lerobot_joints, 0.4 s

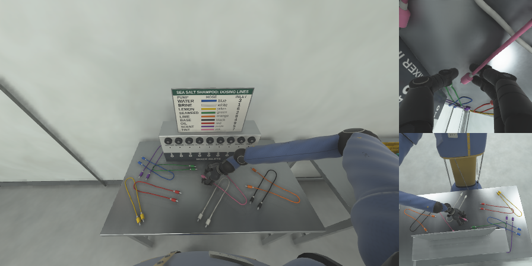R joints 70 44 -112 115 -27 -26 -35, 617 -54 880, 24 46 -86, -97 13 -21, 26, tips 0 -27 176, 15 17 176, -15 25 178. Torso joints 928. Base. Camera 140 -8 1749, 73 -1 -68, -1 -100 0
{"j1.pos": 70.1, "j2.pos": 44.1, "j3.pos": -112.4, "j4.pos": 114.9, "j5.pos": -26.8, "j6.pos": -26.0, "j7.pos": -35.1, "grip.pos": 17, "thumb_x.pos": 0.0, "thumb_y.pos": -26.9, "thumb_z.pos": 176.1, "index_x.pos": 15.2, "index_y.pos": 17.3, "index_z.pos": 176.1, "middle_x.pos": -15.2, "middle_y.pos": 25.2, "middle_z.pos": 177.6, "t1.pos": 927.7, "forward.pos": 0.0, "left.pos": 0.0, "turn_left.pos": 0.0}

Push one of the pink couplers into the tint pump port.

{"j1.pos": 70.2, "j2.pos": 44.2, "j3.pos": -112.4, "j4.pos": 115.0, "j5.pos": -27.0, "j6.pos": -26.0, "j7.pos": -34.9, "grip.pos": 26, "thumb_x.pos": 0.0, "thumb_y.pos": -30.1, "thumb_z.pos": 176.6, "index_x.pos": 15.2, "index_y.pos": 37.8, "index_z.pos": 179.0, "middle_x.pos": -15.2, "middle_y.pos": 27.6, "middle_z.pos": 177.8, "t1.pos": 927.5, "forward.pos": 0.0, "left.pos": 0.0, "turn_left.pos": 0.0}
